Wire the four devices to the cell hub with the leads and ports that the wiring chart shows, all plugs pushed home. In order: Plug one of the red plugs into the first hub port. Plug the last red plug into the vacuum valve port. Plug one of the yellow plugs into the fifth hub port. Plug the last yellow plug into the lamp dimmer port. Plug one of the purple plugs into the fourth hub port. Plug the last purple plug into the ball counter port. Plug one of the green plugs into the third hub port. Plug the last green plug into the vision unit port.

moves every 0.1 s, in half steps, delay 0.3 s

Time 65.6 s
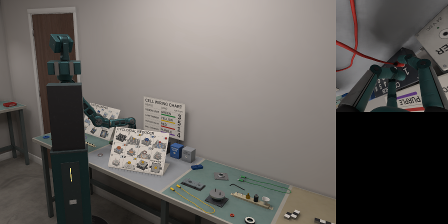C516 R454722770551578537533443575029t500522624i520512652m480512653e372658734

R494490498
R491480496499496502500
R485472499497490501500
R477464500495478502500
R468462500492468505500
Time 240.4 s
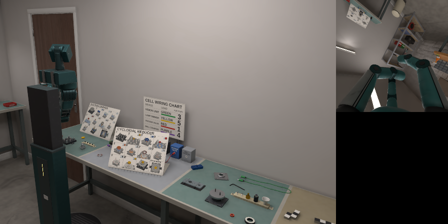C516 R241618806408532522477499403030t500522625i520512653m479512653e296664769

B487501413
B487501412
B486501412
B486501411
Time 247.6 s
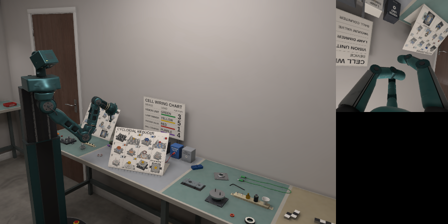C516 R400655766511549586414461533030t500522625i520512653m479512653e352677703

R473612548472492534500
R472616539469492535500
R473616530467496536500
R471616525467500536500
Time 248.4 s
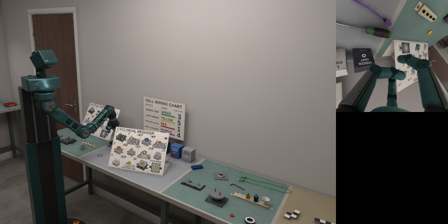C516 R387700784473574561437438547030t500522625i520512653m479512653e350671714

R485536499484506507500
R493516497
hold
hold
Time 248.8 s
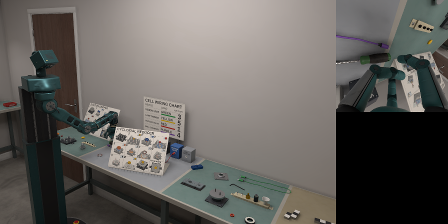C516 R381716785464580547449440562030t500522625i520512653m479512653e351667719

R500500500
R500502500
R502510494
R505520487
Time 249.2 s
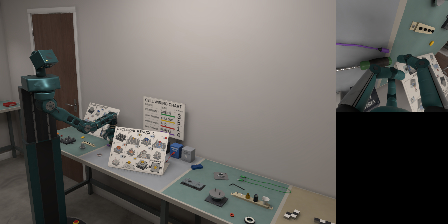C516 R381717784464581546450441564030t500522625i520512653m479512653e350667719

R509534478500502500500
R510544474
R508546479500502500500
R504540489
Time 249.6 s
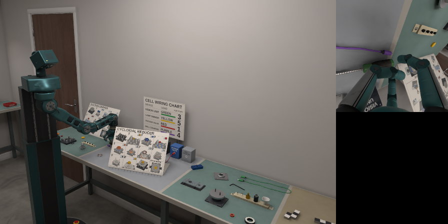C516 R382721782464581546450441564030t500522625i520512653m479512653e350668717

R500532496
R497524497
R493514495
R488508491
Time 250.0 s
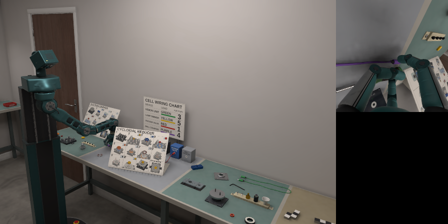C516 R383730779464581547451441564030t500522625i520512653m479512653e350670715

R485502490
R483500489
R486492492
R491484495
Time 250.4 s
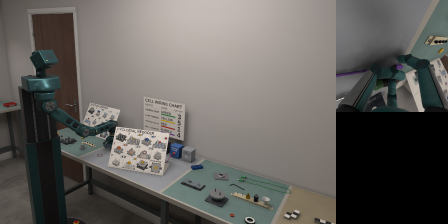C516 R381732777464581547451441564030t500522625i520512653m479512653e348673713

R495472502
R499464508
R499464513
R498472510
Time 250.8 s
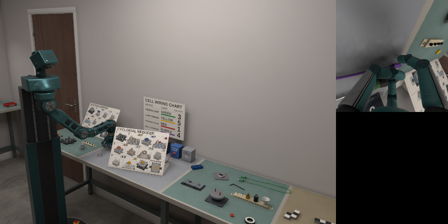C516 R378729776464581547451441564030t500522625i520512653m479512653e346675712

R496486505
hold
hold
hold
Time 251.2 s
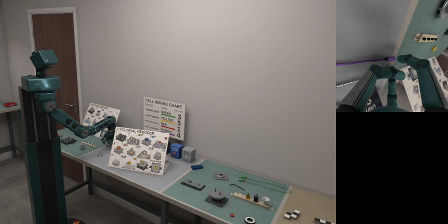C516 R378723778464581547451441564030t500522625i520512653m479512653e347673713

Ri497498500m504498500
hold
hold
hold
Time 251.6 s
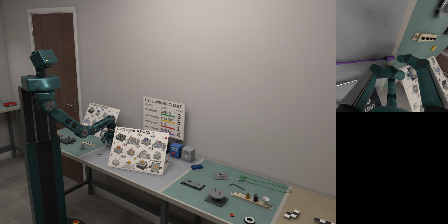C516 R378723778464581547451441564029t500522625i520511653m480512653e347673713

hold
hold
hold
hold
hold
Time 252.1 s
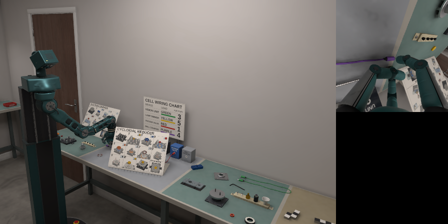C516 R378723778464581547451441564024t500522625i517510653m483510653e347673713

R503502508500494500500
R504506517500486500500
R506514524500482500500
R503526525500482500500
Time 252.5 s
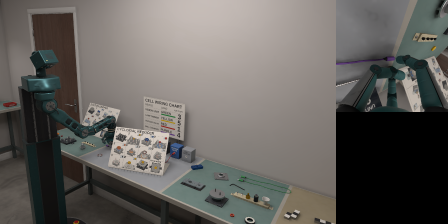C516 R378723779463581546450441564024t500522625i517510653m483510653e348673714

R502532516501488498500
R500532506
R500524500
R501514498500500500500
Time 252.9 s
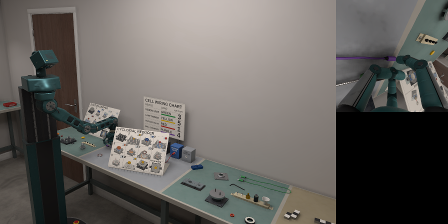C516 R379728783458581541443441557024t500522625i517510653m483510653e351666719

hold
R500502500
hold
hold
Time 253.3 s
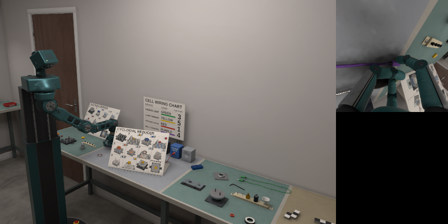C516 R379732783458581541442441557024t500522625i517510653m483510653e351666720

Ri492495500m509495500
Rm508495500
hold
Ri491495498m509495498
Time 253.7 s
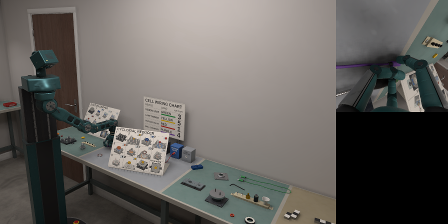C516 R379732783458581541442441557023t500522625i516509653m484509653e351666720

Ri488493495m512493495
Ri484491493m516491493
Ri482490490m518490490
Ri481489489m519489489
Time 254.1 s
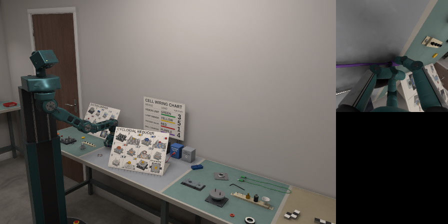C516 R379731783458581541442441557017t500522625i513507655m488507655e351666720

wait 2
R500502500
R500498500
R500496500
R500492500
R499484497
